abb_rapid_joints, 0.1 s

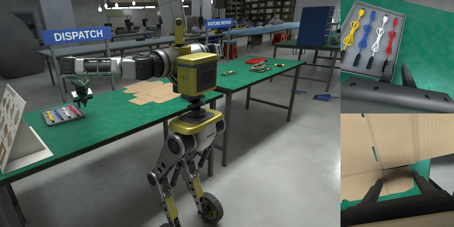R joints 77 66 -97 65 93 -69 -8, 456 -516 16, 1 -2 -100, 11 -99 2, 81. L joints 96 51 -122 85 70 -33 43, 599 308 69, 57 -7 -82, -12 -99 0, 24. Torso joints 384. Base. Camera -732 778 552, 68 -61 -40, -68 -73 -4
T_ROB_R: MoveAbsJ [76.6,66.0,-97.5,64.8,92.5,-69.4,-7.5], vmax, fine, tool0;
T_ROB_R: g_MoveTo 81.4;
T_ROB_L: MoveAbsJ [95.7,51.0,-121.6,85.4,70.5,-33.5,42.9], vmax, fine, tool0;
T_ROB_L: g_MoveTo 23.5;
Set_torso [383.6];
Set_base [0.0,0.0,0.0];

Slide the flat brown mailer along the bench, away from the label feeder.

T_ROB_R: MoveAbsJ [78.7,65.8,-101.2,71.2,91.0,-68.1,-2.4], vmax, fine, tool0;
T_ROB_R: g_MoveTo 81.2;
T_ROB_L: MoveAbsJ [96.0,50.9,-121.5,85.3,71.1,-33.7,42.3], vmax, fine, tool0;
Set_torso [380.7];
